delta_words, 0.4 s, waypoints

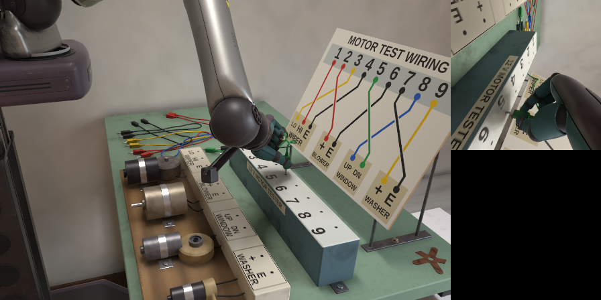R 123 371 731, 73 64 24, -31 0 95, 0, tips 15 38 124, 16 59 126, 6 45 62, -10 43 56, -22 42 51. Base. Camera 489, 0 43 90, 100 0 0

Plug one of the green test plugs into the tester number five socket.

R down 8 tipaway 0 open 1t504523490i505475488m501500500r500500500l500500500 B500500500
